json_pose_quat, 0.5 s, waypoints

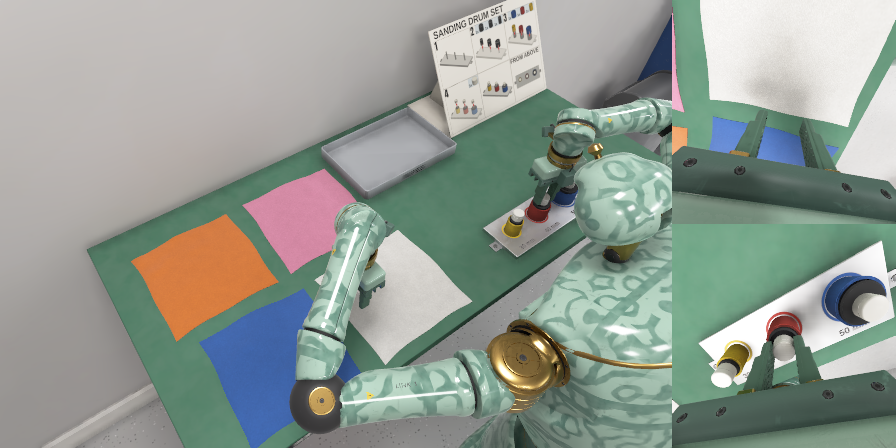R 420 -218 76, 0 0 -100, -26 -97 0, 25. L 459 315 82, 0 -1 -100, -100 0 0, 42. Base. Camera 27 675 958, 53 -38 -76, -58 -82 0
{"right": {"position": [0.420, -0.218, 0.076], "rotation": [0.000, 0.991, -0.131, -0.001], "gripper": 0.025}, "left": {"position": [0.459, 0.315, 0.082], "rotation": [0.003, 0.707, -0.707, 0.001], "gripper": 0.042}, "base": [0.000, 0.000, 0.000]}

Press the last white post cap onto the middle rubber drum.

{"right": {"position": [0.420, -0.218, 0.071], "rotation": [0.000, 0.991, -0.130, 0.000], "gripper": 0.000}}
